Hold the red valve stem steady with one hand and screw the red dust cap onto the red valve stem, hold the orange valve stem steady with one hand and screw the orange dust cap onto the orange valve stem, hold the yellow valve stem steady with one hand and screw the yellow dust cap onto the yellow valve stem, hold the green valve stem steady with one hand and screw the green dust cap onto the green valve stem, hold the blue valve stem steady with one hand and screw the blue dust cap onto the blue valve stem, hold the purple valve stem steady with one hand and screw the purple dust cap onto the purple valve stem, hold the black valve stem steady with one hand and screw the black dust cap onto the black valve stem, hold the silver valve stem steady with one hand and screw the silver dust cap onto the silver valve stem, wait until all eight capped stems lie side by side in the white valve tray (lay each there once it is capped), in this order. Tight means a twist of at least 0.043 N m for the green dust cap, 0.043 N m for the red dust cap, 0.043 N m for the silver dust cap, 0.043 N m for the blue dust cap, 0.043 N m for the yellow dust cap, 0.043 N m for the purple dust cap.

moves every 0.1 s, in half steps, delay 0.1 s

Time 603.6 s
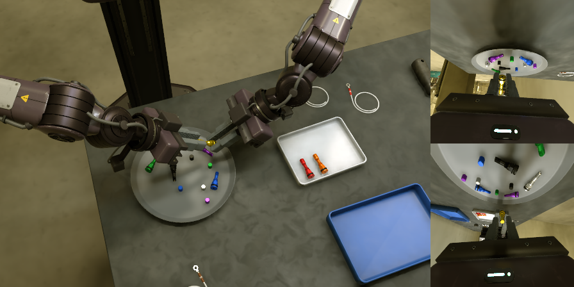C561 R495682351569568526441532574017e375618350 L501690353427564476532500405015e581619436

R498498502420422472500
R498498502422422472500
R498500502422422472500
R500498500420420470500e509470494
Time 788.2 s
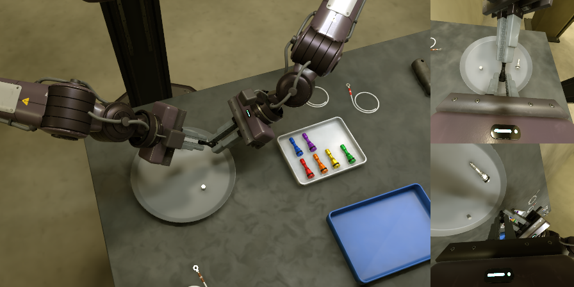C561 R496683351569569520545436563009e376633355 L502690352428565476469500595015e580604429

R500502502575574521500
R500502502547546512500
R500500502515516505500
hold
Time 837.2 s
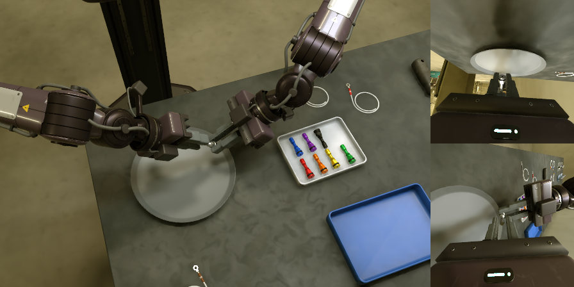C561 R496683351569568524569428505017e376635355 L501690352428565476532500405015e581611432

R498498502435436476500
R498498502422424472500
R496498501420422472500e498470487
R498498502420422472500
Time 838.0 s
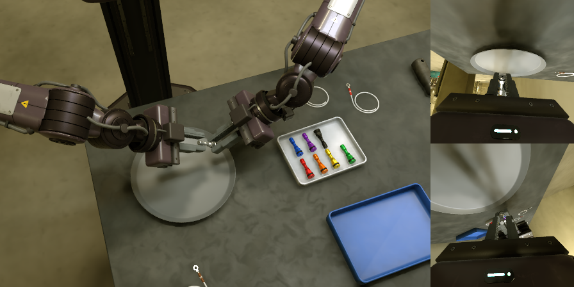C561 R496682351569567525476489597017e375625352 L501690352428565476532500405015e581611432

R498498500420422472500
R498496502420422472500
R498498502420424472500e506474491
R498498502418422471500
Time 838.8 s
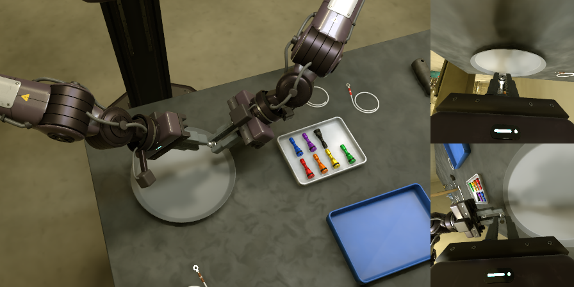C561 R496682350570567525439574471017e376613349 L501690352428565476532500405015e581610432

R498498502420422472500
R498498502418422471500e512470492
R500498502418422471500
R498498502420424472500
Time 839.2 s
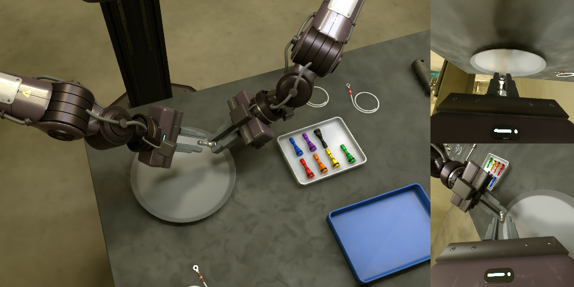C561 R496682350570567525491542410017e377607347 L501690352428565476532500405015e581611432

R498500502420422472500
R498498502419422474500
R500498502425428475483e519470495
R500498502454456484500
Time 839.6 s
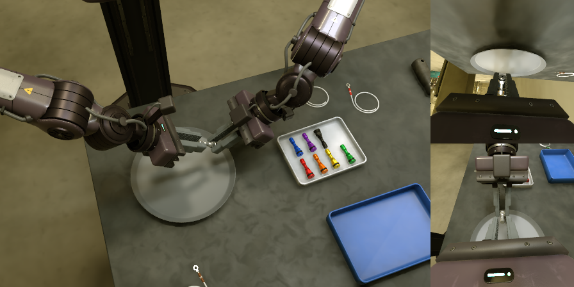C561 R496682350570568524549480415017e380601347 L501690352428565476532500405015e581611432

R498498502485484495500
R498500502
hold
hold
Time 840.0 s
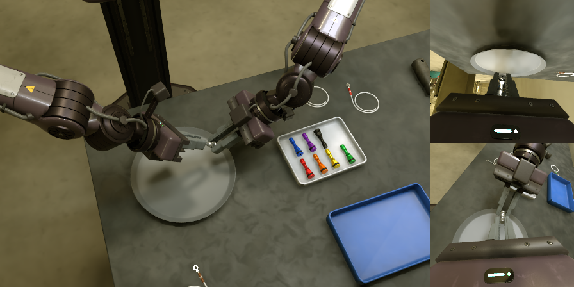C561 R496682350569568525559467427009e380600347 L501690352428565476532500405015e581611432

R498498502506506501500
R498498502535534510500
R500500502565564522500
R500500502578576528500
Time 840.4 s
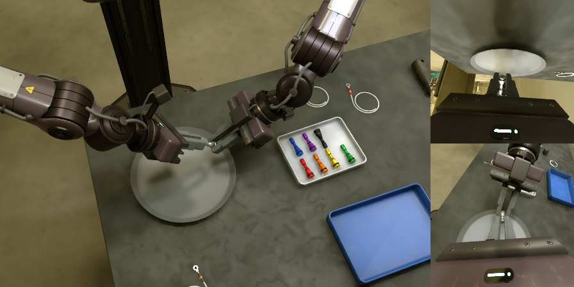C561 R496682350570567525546485412009e379603347 L501690352428565476532500405015e581611432

R498498502580578528500
R498498502580578528500
R498500502580578528500e498522502
R500500502581578526500
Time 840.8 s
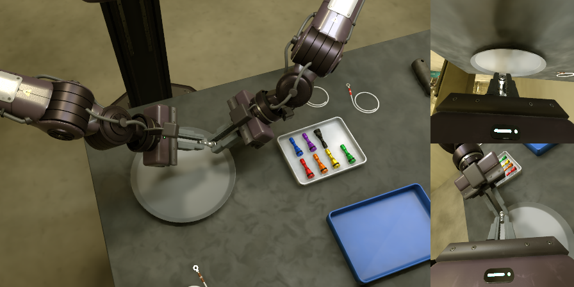C561 R496682350569568525485547413009e377609348 L501690352427565476532500405015e581611432

R499498504581578526500
R500498502580578528500
R499498504580578528500
R499498504581578526500
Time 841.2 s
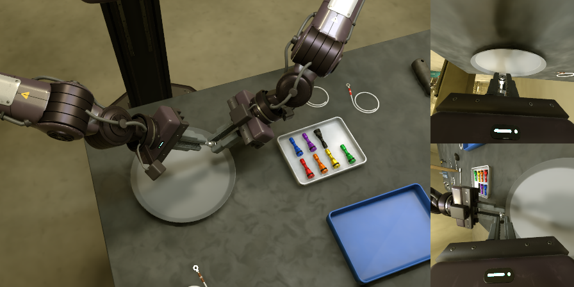C561 R496682350570568524436574479009e375615349 L501690352428565476532500405015e581611432

R499498504583578527500e501522504
R500498502583578527500
R500500502581576526500
R499500504581576526500
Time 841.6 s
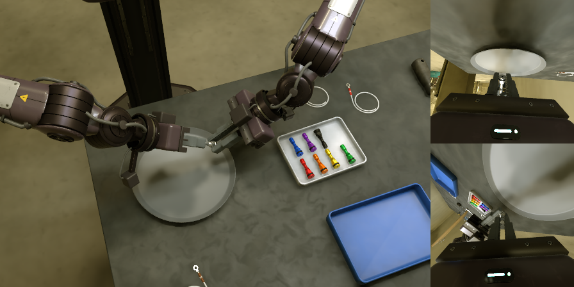C561 R496682350570568524435545561009e375621351 L501690352428565476532500405015e581610432

R499498504580578528500
R499498504581578526500e503520505
R500498502583578527500
R500498502583578527500
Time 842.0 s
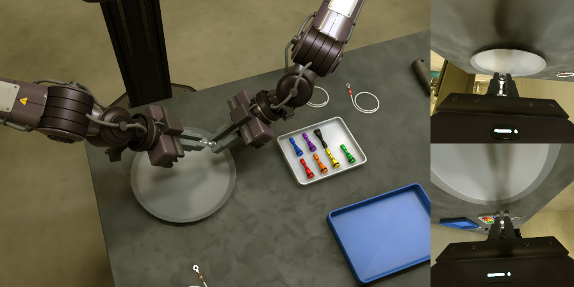C561 R496682350570568524483483597009e375626352 L501690352427565476532500405015e581610432

R500498502581578526500
R500498502581578526500
R500498502581576526500
R500498502581576526500e507518505
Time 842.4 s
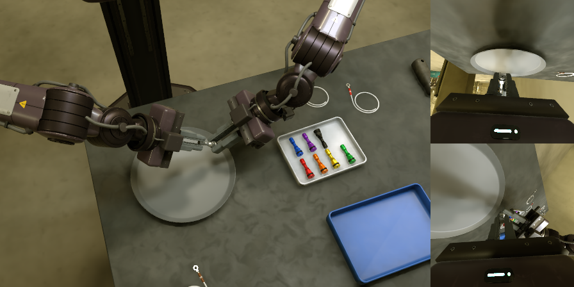C561 R496682350569568524544434561009e375632354 L501690352428565476532500405015e581610432

R500498502575572525515
R500498502546546514508
R500500502515516505500
hold
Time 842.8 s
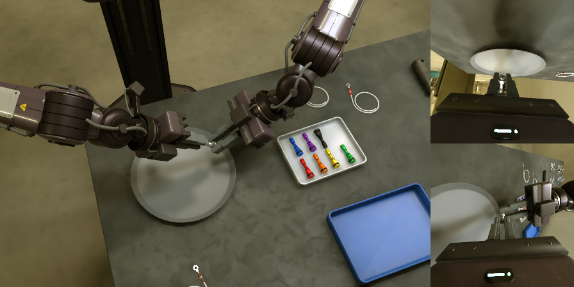C561 R496682350570568524569428504012e376635355 L502690352428565476532500405015e581610432

R498498502
hold
R498498502494494497500
R498500502466466488500
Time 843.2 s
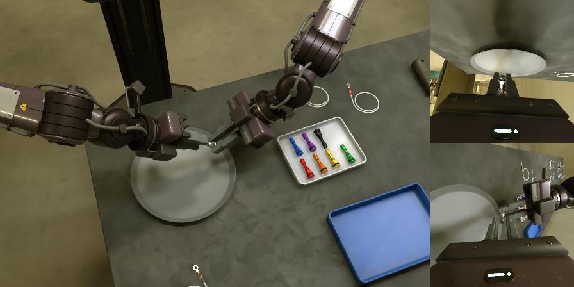C561 R496682350570568524569428505017e376635355 L501690352428565476532500405015e581610432

R498500502435436476500
R498498502422424472500
R500498502420422472500e500472488
R500498502418422471500
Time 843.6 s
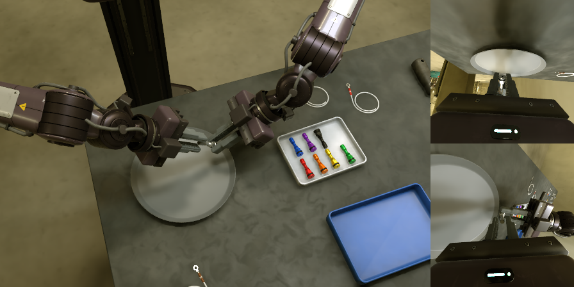C561 R496682350570567525538436566017e375630353 L501690352428565476532500405015e581610432

R498498502418422471500
R498500502419424474500
R498498502419422474500
R498498502420422472500e502472490
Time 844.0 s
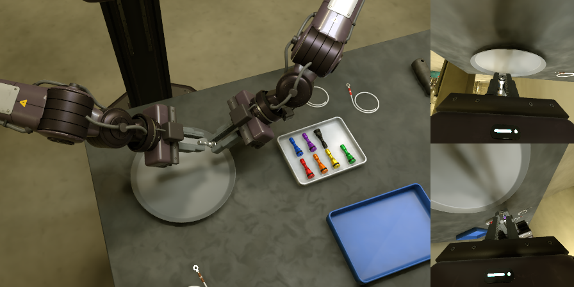C561 R496682350570567525477489597017e375625352 L501690352428565476532500405015e581610432

R498498500418422471500
R498498502418422471500
R500498502420422472500
R500500502420422472500
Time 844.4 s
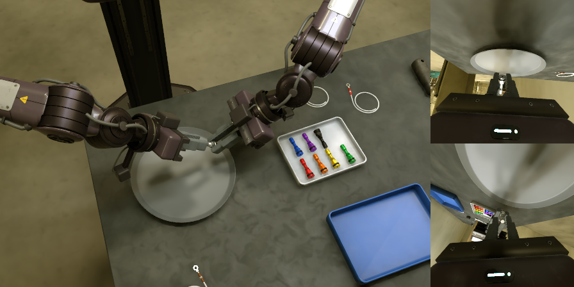C561 R496682350570567525432550554017e375619350 L501690352428565476532500405015e581611432

R500500502420422472500e508470491
R500498502420424472500
R498498502418424471500
R497498504419422474500
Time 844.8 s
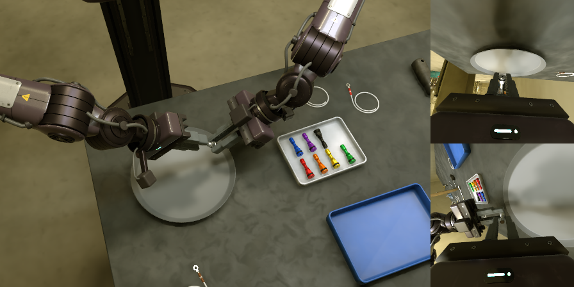C561 R496682350570567525439574472017e376613349 L501690352428565476532500405015e581611432

R498498502419422474500
R498498502420422472500
R498498502420422472500e511468494
R500498500418422471500
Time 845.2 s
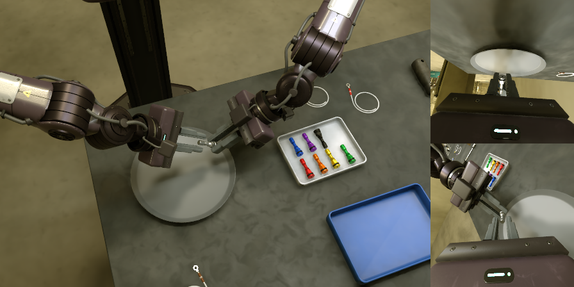C561 R496682350570567525491542410017e378607347 L501690352428565476532500405015e581611432

R500498502420422472500
R497500504420422472500
R498498502425428475483
R498498502454456484500
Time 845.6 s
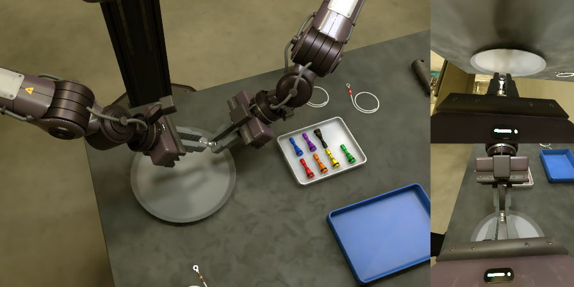C561 R496682350570567524549480415017e380601347 L501690352428565476532500405015e581611432

R500498502485484493500
hold
hold
hold
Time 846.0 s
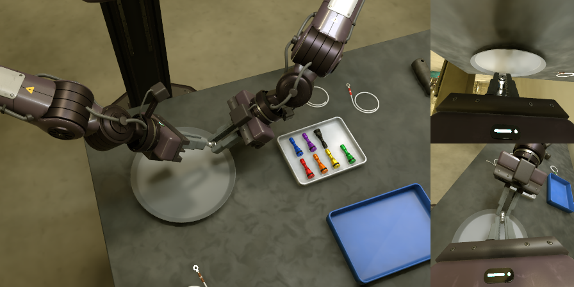C561 R496682350570567525559466426009e380600347 L501690352428565476532500405015e581611432

R498500502534534512500
R498500502569568524500e494522501
R498500502578578528500
R498500502580578528500
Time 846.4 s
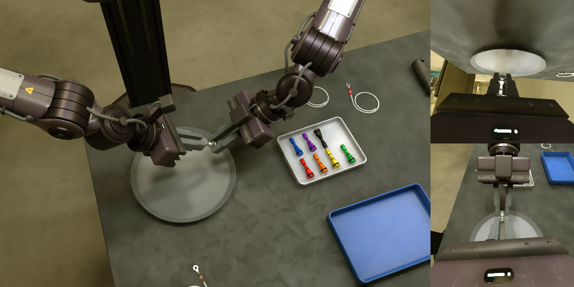C561 R496682350570568524525509404009e378604347 L501690352428565476532500405015e581610432

R498500502581578526500
R500500502581578526500
R500498502580578528500
R498498502582578529500e497522504
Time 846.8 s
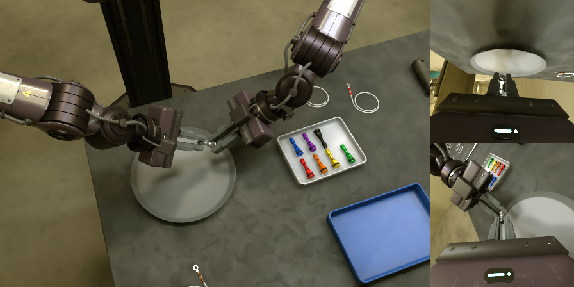C561 R496682350570568524463563432009e376611348 L501690352428565476532500405015e581610432

R499498504583578527500
R499500504581578526500
R499498504581576526500
R499498504581576526500
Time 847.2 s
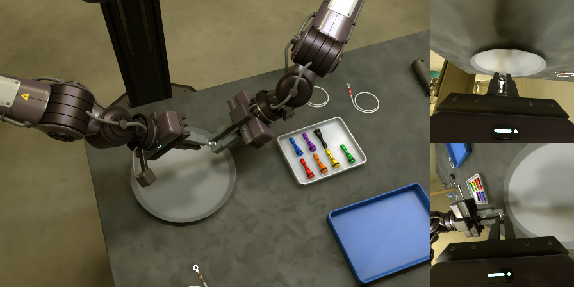C561 R496682350570567524429569511009e375617350 L501690352428565476532500405015e581610432

R500498502580578528500e504520503
R500498502580578528500
R499498504581578526500
R499498504581578526500
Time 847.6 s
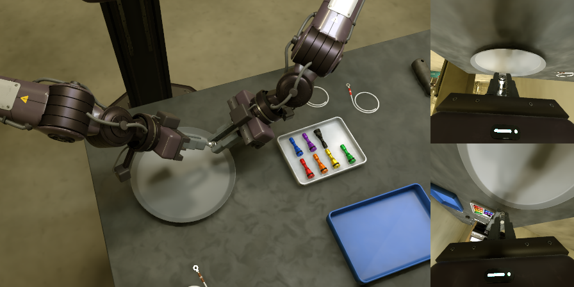C561 R496682350570568524449524582009e375623351 L501690352427564476532500405015e581611432

R499498504583578527500
R500498502583578527500e505520505
R500498502581576526500
R500498502581576526500
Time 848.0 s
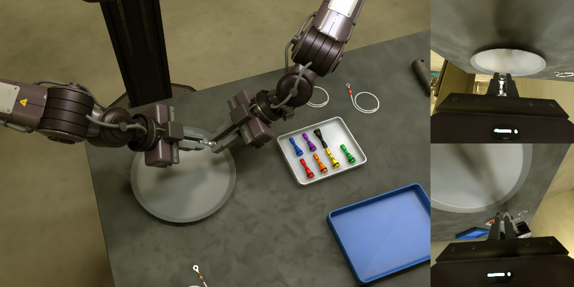C561 R496682350569568524507460592009e375628353 L501690352428565476532500405015e581610432

R500500502581578526500
R500498502581578526500
R500498502581578526500e507520505
R500498502575572525514
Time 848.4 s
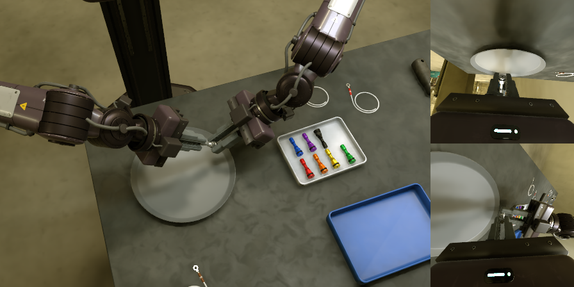C561 R496682350569568524560427532009e376633355 L501690352428565476532500405015e581610432

R500498502546544514508
R500498502515516505500
R498498502502502500500
hold
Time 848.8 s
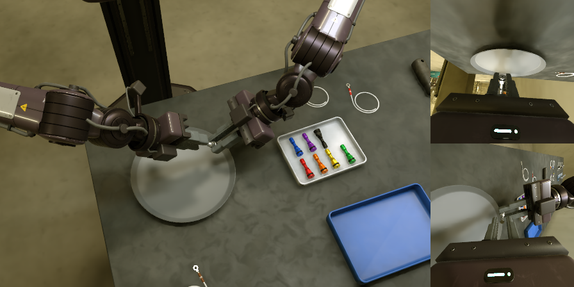C561 R496682351569568524569428504017e376635355 L501690352428565476532500405015e581610432

hold
R500500502494494497500
R500500502466466488500
R498498502435438476500
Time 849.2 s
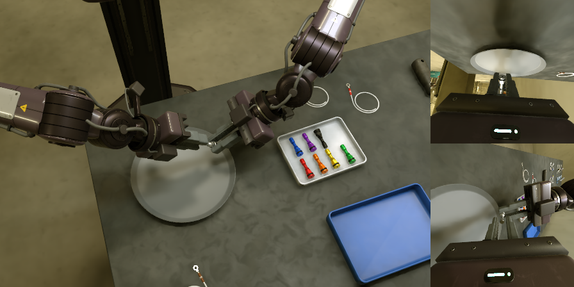C561 R496682351570567525564426520017e376634355 L501690352428565476532500405015e581611432

R498498502422426472500
R498498502418422471500e500470488
R498498502417422473500
R498500500419422474500
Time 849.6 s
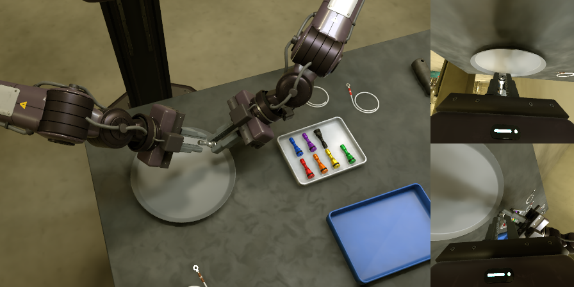C561 R496682350570567524517452586017e375628353 L501690352428565476532500405015e581610432

R498500502420422472500
R500498502420422472500
R500498502418422471500
R500498502418422471500e504468489
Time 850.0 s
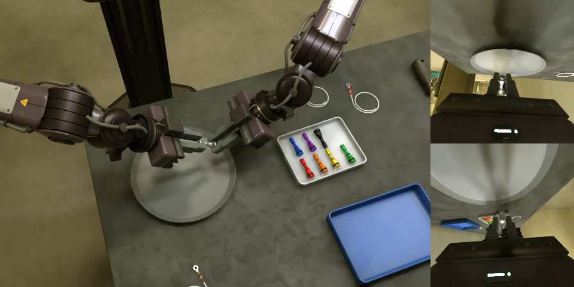C561 R496682350570567525456513589017e375624351 L501690352428565476532500405015e581610432

R498498502419422474500
R498498502419422474500
R500498502420422472500
R498498502420422472500
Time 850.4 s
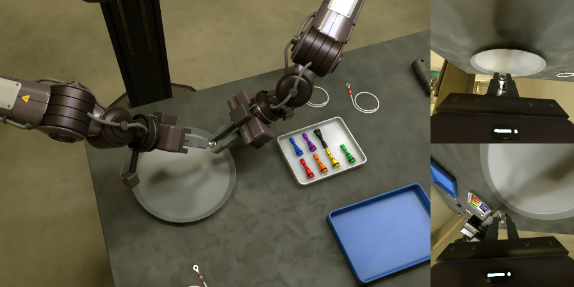C561 R496682350569568525428565525017e376617349 L501690352428565476532500405015e581611432

R497500504420422472500
R500500502420422472500
R500498502418422471500e505470495
R498498502418422471500
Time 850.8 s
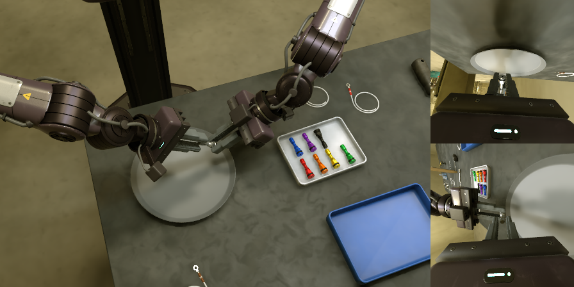C561 R496682350570568524455568442017e377612348 L501690352428565476532500405015e581610432

R498498502420422472500
R498498502420422472500
R498498500420422472500
R498498502420422472500e513470494
